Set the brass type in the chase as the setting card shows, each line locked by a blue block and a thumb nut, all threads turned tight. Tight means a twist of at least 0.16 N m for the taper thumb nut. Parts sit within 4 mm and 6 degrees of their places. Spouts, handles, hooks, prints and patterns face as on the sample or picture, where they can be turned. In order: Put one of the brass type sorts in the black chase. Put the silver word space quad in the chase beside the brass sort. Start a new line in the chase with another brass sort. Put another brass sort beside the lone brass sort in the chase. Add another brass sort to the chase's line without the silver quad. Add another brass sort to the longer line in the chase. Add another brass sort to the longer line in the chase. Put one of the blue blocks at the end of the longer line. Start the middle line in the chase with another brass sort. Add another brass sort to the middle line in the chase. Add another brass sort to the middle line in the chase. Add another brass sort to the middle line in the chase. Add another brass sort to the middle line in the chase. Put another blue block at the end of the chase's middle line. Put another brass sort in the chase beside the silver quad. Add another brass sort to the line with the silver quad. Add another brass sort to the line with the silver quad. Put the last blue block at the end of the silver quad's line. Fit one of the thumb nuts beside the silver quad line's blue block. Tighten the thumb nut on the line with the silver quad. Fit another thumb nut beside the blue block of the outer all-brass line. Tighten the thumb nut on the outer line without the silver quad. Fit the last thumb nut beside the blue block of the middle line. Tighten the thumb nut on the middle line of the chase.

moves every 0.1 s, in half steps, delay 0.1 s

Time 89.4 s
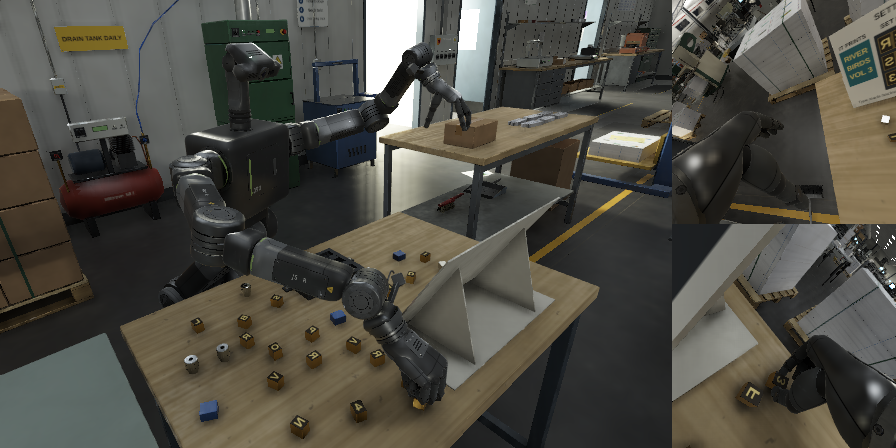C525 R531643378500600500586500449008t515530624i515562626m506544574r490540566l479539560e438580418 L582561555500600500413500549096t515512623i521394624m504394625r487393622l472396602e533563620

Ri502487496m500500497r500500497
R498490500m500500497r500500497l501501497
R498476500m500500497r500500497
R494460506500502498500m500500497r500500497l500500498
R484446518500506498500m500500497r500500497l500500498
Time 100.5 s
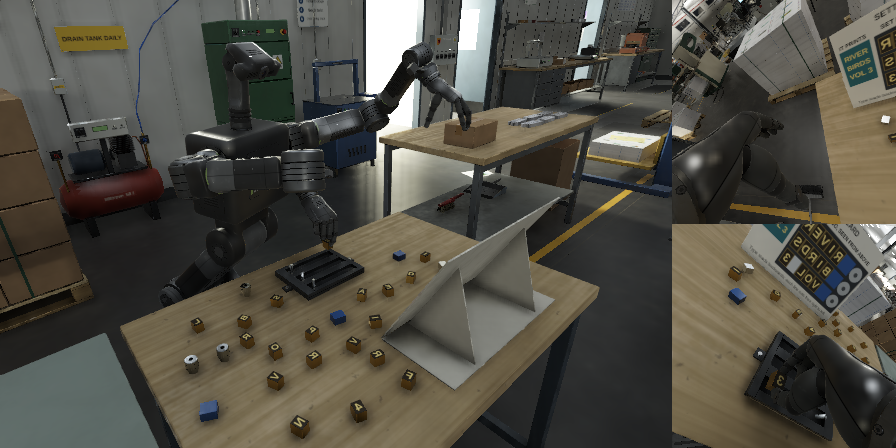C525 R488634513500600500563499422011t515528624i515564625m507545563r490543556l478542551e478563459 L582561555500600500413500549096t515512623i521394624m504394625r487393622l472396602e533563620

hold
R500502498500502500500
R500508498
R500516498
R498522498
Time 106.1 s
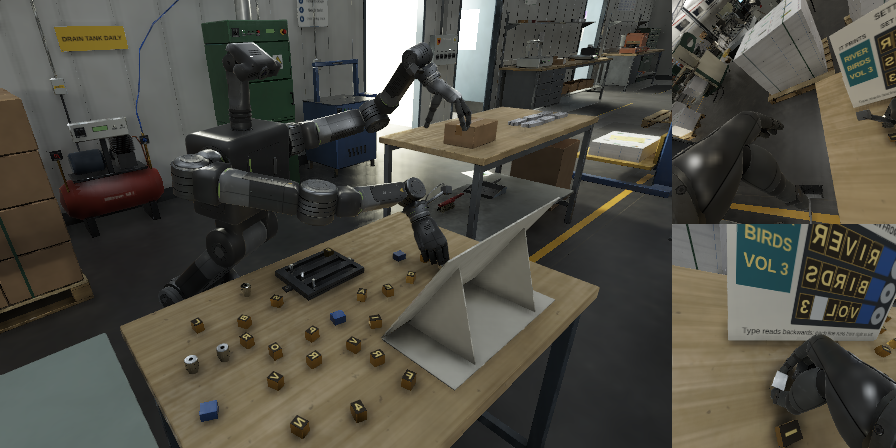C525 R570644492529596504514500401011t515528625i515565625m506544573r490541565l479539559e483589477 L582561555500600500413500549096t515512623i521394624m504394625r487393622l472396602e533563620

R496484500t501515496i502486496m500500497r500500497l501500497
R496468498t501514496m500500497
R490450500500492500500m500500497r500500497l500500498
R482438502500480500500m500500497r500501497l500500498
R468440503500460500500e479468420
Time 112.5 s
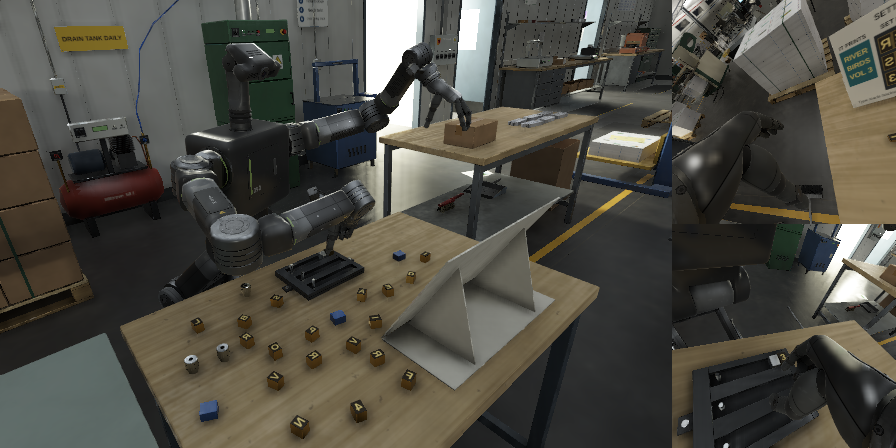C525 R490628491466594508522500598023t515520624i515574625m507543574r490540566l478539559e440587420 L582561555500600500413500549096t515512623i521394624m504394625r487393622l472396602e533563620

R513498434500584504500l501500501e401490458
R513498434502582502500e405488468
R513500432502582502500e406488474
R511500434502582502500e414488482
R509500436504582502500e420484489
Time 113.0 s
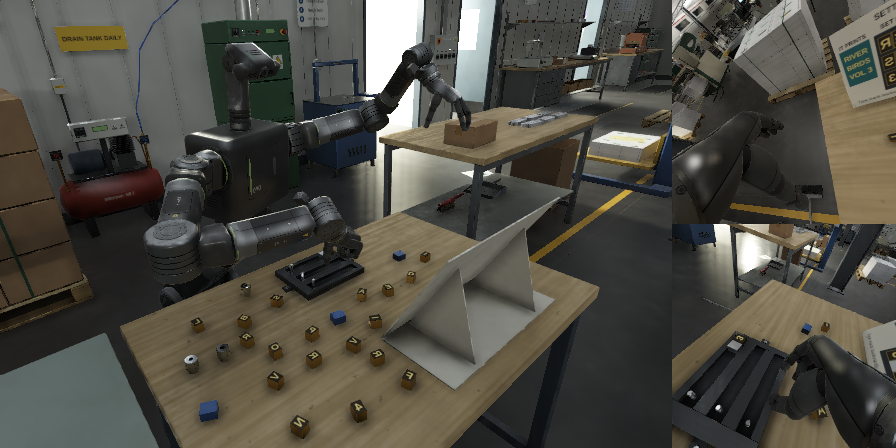C525 R494628475477593530580500560023t515520624i515574625m507543574r490540566l479539560e419584413 L582561555500600500413500549096t515512623i521394624m504394625r487393622l472396602e533563620

R509498436504584502500
R509498438504584500500
R509498440504584500500
R511498440504582500500
R511498440504584500500
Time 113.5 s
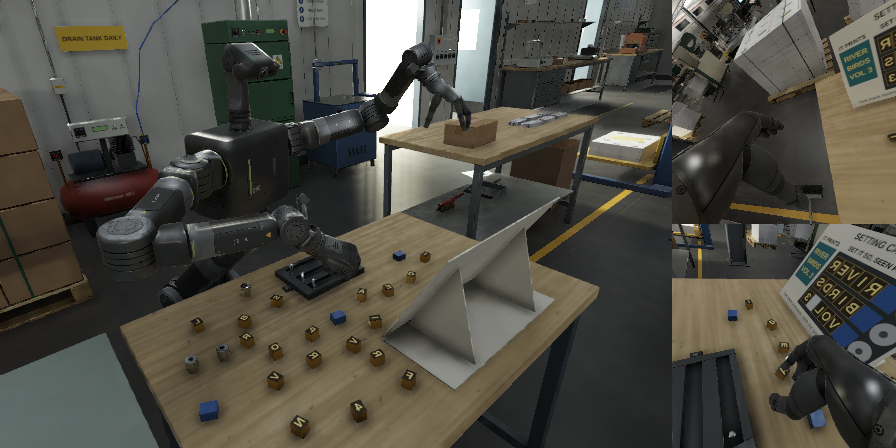C525 R498628459505591541599500487023t515520624i515574625m507543574r490540566l479539560e400581411 L582561555500600500413500549096t515512623i521394624m504394625r487393622l472396602e533563620

R511500440504584498500
R511498440502586498500
R511498442502584498500e528508499
R513498442502584496500e544510499
R515498444502586496500e562514501
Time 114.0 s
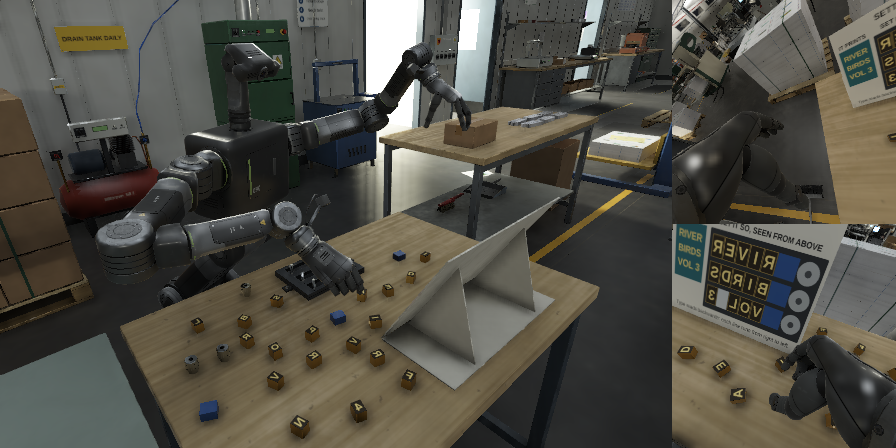C525 R503628440537589525556500417023t515520624i515574625m507543574r490540566l479539560e401583411 L582561555500600500413500549096t515512623i521394624m504394625r487393622l472396602e533563620

R515498444500586496500
R513500444500586498500
R513502444500586498500
R515500446500586498500e592514520
R517498446498584498500e594512526
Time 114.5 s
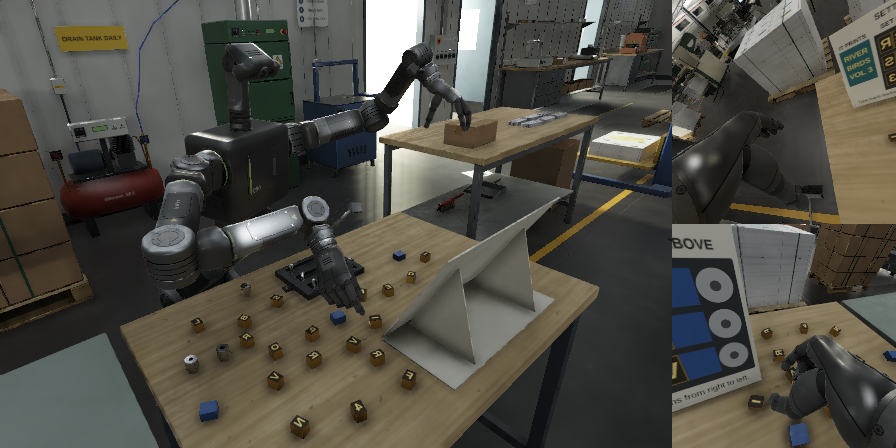C525 R508628424548587491481501402023t515520624i515574625m507543574r490540566l479539560e422588414 L582561555500600500413500549096t515512623i521394624m504394625r487393622l472396602e533563620

R517498446498584498500e591514532
R517504448498584498500e589490532
R519506448496580498500e589456534
R517516454496568498500e575464533
R511524468498548498500e551492529
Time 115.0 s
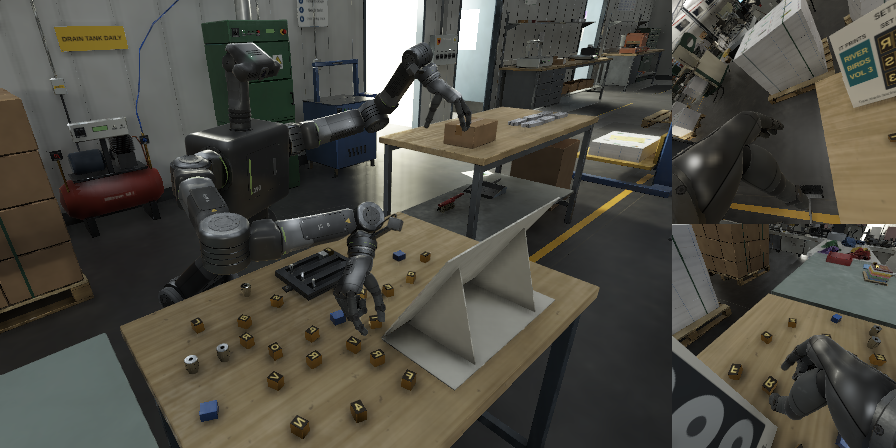C525 R512630408531586459420500440023t515520624i515574625m507543574r490540566l479539560e444583422 L582561555500600500413500549096t515512623i521394624m504394625r487393622l472396602e533563620

R502520484500524500500
R498504494
hold
hold
hold
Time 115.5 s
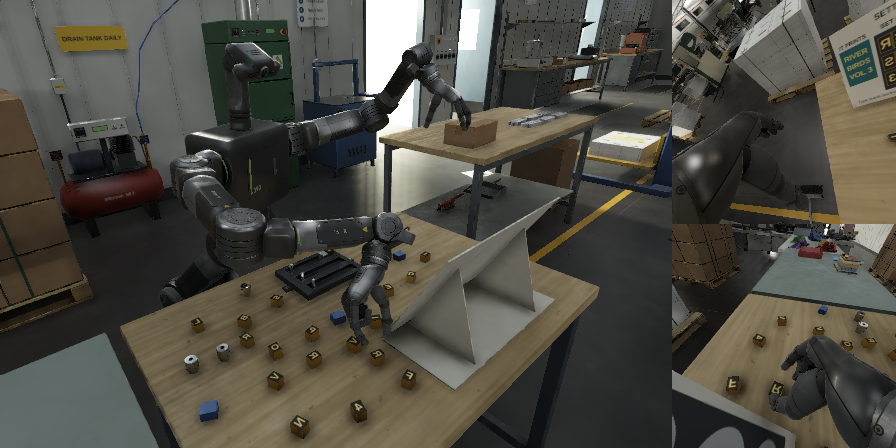C525 R513633406526586456414500449023t515520624i515574625m507543574r490540566l479539560e447584424 L582561555500600500413500549096t515512623i521394624m504394625r487393622l472396602e533563620

hold
hold
R500498502
hold
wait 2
R500522492508502504500t500504500i500495500
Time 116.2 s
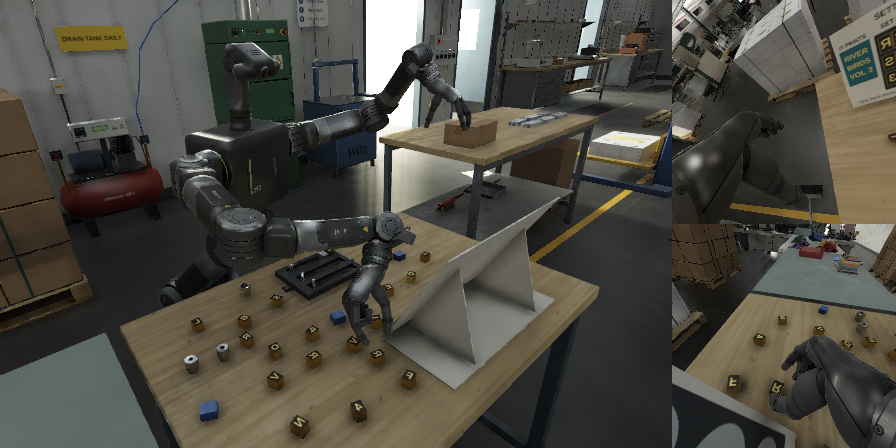C525 R513633406527586456414500449023t515520624i515574625m507543574r490540566l479539560e448584424 L582561555500600500413500549096t515512623i521394624m504394625r487393622l472396602e533563620

R502546486516506508500
R500550490512504508500t500504500i500495500
R498540498t500503500i500495500
R496522500502500500500t500503500i500495500
Rt500503500i500494500
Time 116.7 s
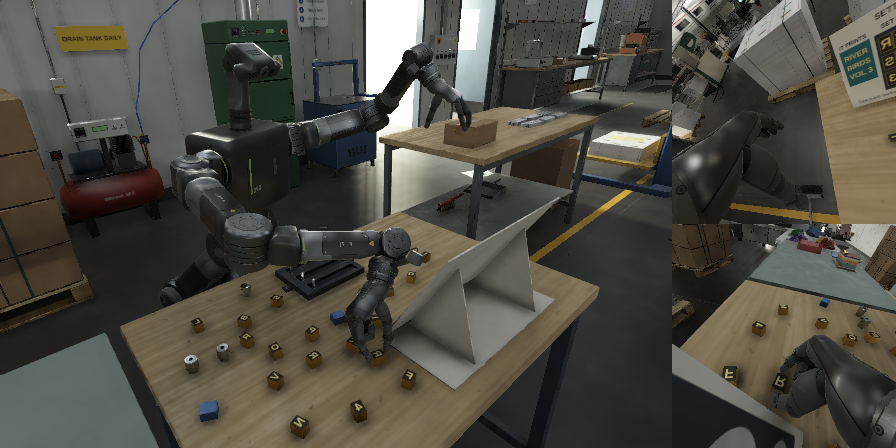C525 R513643405521590462413499451016t515524624i515568626m507543574r490540566l479539560e450589426 L582561555500600500413500549096t515512623i521394624m504394625r487393622l472396602e533563620

Rt500503501i500499500
R498498500t500499500i500498499
Rt501505499i501493498l500500499
Rt501510497i502487497m500500497r500500497l500500497
Rt501515496i502486496
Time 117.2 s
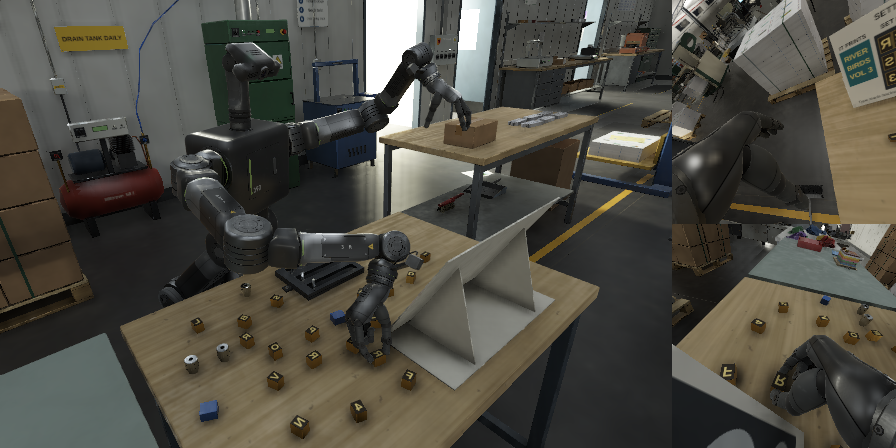C525 R513644405521590462413500451012t515526624i515564625m507543574r490540566l479539559e450589426 L582561555500600500413500549096t515512623i521394624m504394625r487393622l472396602e533563620

Rm500500497r500500497l501500497
Rt501515496i502486496m500500497r500500497l501500498
Rm500500497l500500498
R498490500m500500497r500500497l500500498
R498478500
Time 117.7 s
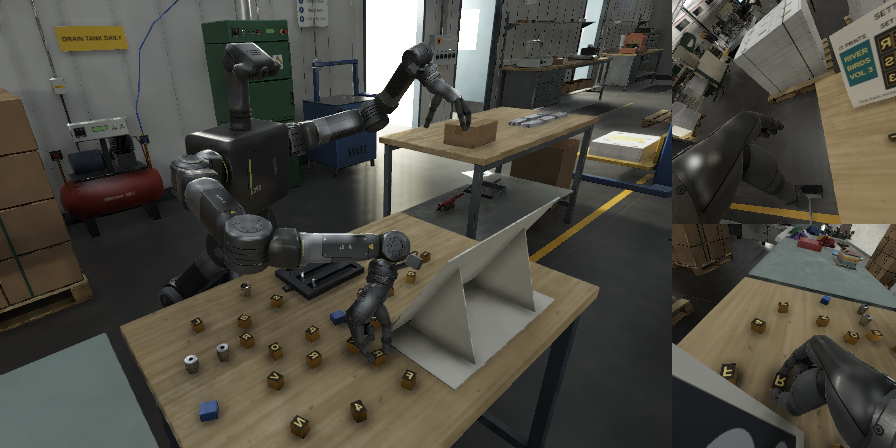C525 R513644405521590462413500451011t515527624i515563625m507544569r491540561l479540555e450589426 L582561555500600500413500549096t515512623i521394624m504394625r487393622l472396602e533563620

R496460502500496500500m500500497r500501497l500501498
R496444508500488500500
R494440518500472500500t502514496m500500497r499501498l500501498e474464478
R494444526500456498500e461464471
R491460534500440500500e447472467
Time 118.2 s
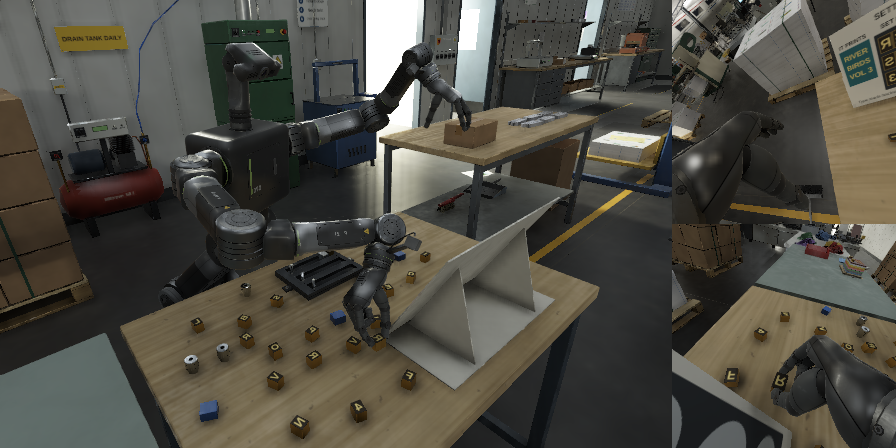C525 R513632408527590466421500438011t514527624i515563626m507544565r490541557l479541552e444582421 L582561555500600500413500549096t515512623i521394624m504394625r487393622l472396602e533563620

R489478542500426500500m500501499r500501499l500501499e437480467
R489494546500420500500e427486467
R489498546500418500500e423488471
R491498546500416500500m500501499r500502499e420492475
R491498546502416500500e416494478
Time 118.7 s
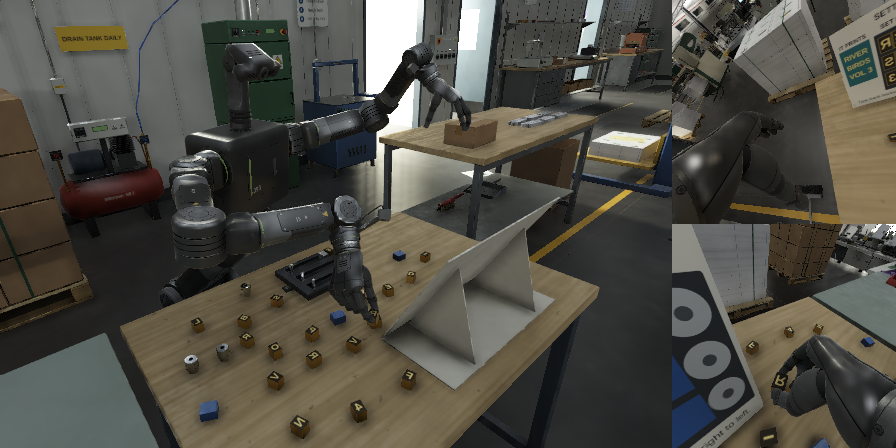C525 R512628419542590488472500404011t515527624i515563626m507545563r490542556l478542551e429578415 L582561555500600500413500549096t515512623i521394624m504394625r487393622l472396602e533563620

R493498546502418500500e422496485
R493496548500416498500e422494489
R495498548500416498500e432494493
R497498546502416500500
R497496544502418500500
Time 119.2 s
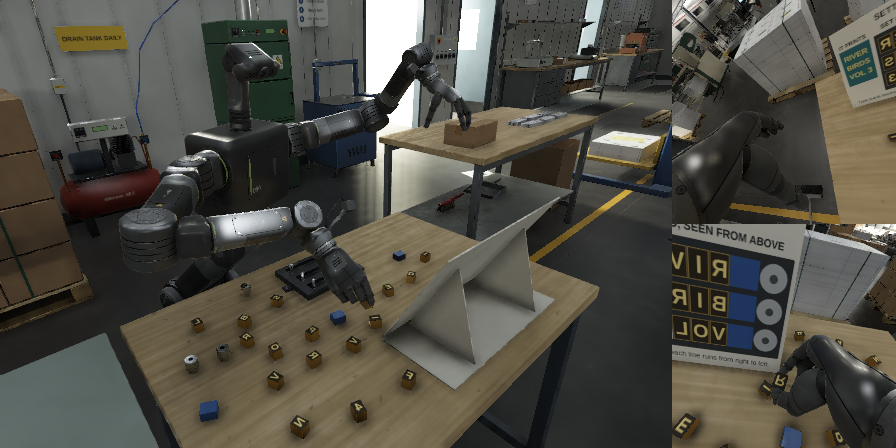C525 R510628433538590521549500413012t515527624i515563626m507545562r490543555l478542551e408577411 L582561555500600500413500549096t515512623i521394624m504394625r487393622l472396602e533563620

R497496546502420500500
R499498546502422500500e498484500
R501498542502428498500e512482500
R501496540502430498500
R499496542500430500500
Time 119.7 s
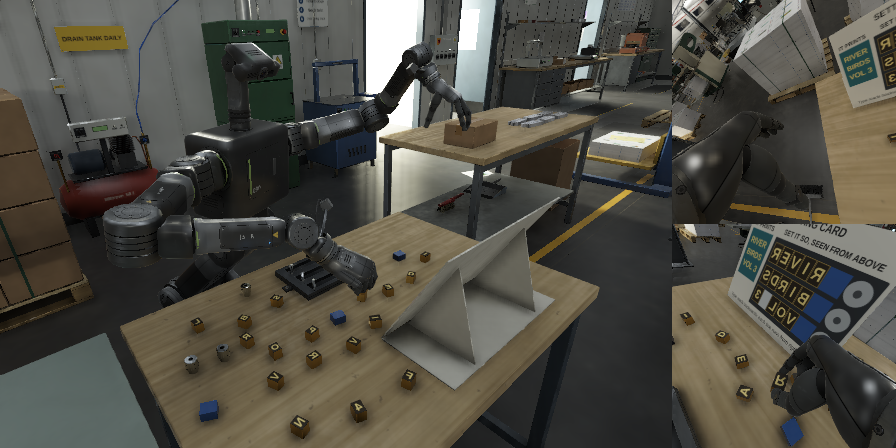C525 R509628446514590541594501467012t515527624i515563626m507545562r490543555l478542551e404574411 L582561555500600500413500549096t515512623i521394624m504394625r487393622l472396602e533563620

R499496544500426498500
R499498550500422498500
R499498554500420500500
R499496556500416500500
R497496556502416500500e596514526
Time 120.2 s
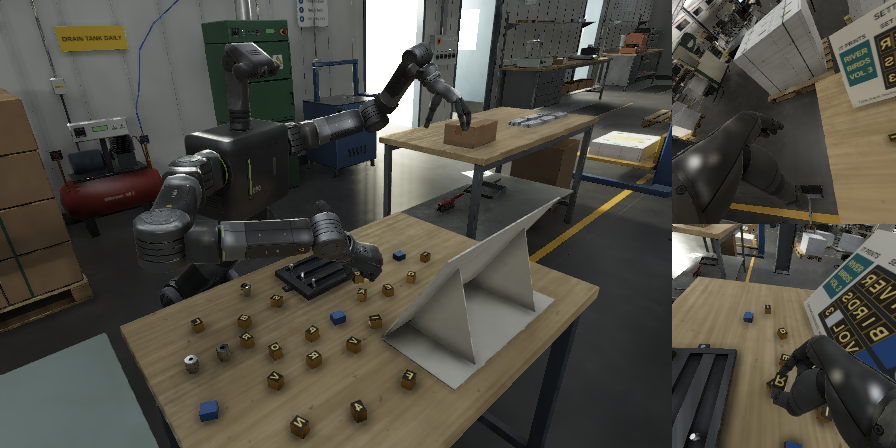C525 R508628458484590541594501535012t515527624i515563626m507545562r490543555l478542551e418578412 L582561555500600500413500549096t515512623i521394624m504394625r487393622l472396602e533563620

R497496558502416500500e599508534
R497496558500416498500e601508542
R495498558500416498500e599508550
R493498558500416500500e601504560
R493496558500416500500e597500568
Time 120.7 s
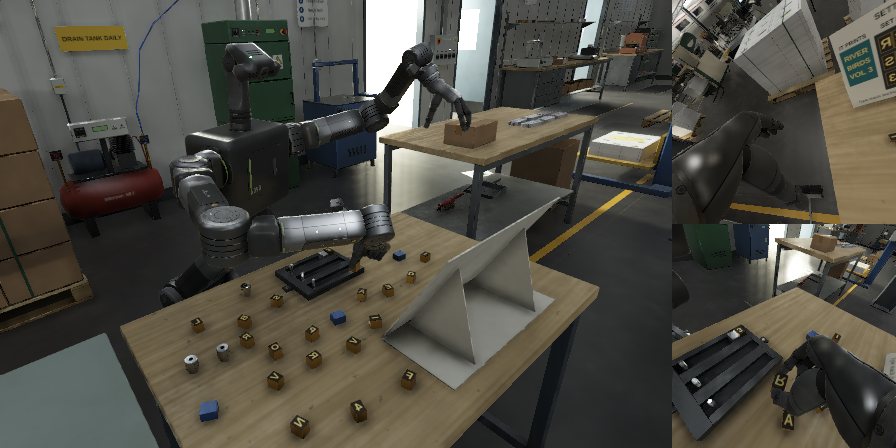C525 R507628473460590519542500591012t515527624i515563626m507545562r490543555l478542551e444581421 L582561555500600500413500549096t515512623i521394624m504394625r487393622l472396602e533563620

R493498558500416500500t503514496e593490576
R491498556498418500500e585488580
R491498556498420500500e575492581
R491506548500428500500e561500575
R491516538500442500500e543506561
